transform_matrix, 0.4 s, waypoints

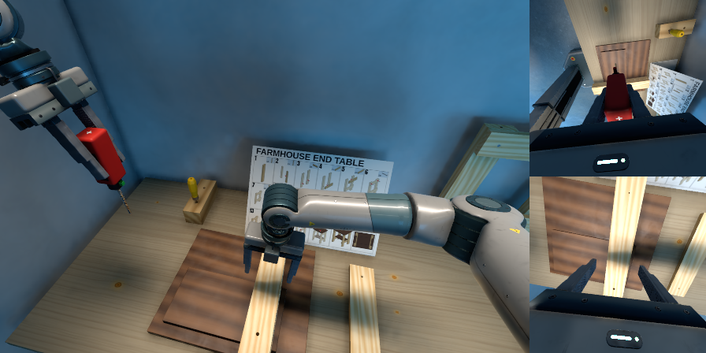R 485 77 192, 1 8 -100, -1 -100 -8, 100. L 470 395 509, 0 -31 -95, 100 0 0, 42. Base. Head 11 40. Camera 139 20 819, 75 15 -65, 19 -98 0
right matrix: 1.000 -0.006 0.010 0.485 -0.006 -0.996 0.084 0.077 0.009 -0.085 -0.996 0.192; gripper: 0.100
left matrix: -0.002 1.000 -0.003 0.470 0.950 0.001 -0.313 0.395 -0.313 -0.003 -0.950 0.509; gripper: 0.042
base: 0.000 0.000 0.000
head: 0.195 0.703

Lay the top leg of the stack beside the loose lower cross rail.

right matrix: 1.000 0.002 0.004 0.470 0.002 -1.000 0.002 0.078 0.004 -0.002 -1.000 0.170
left matrix: -0.001 1.000 -0.002 0.470 0.949 0.001 -0.314 0.394 -0.314 -0.002 -0.949 0.510; gripper: 0.032
base: 0.000 0.000 0.001
head: 0.196 0.706
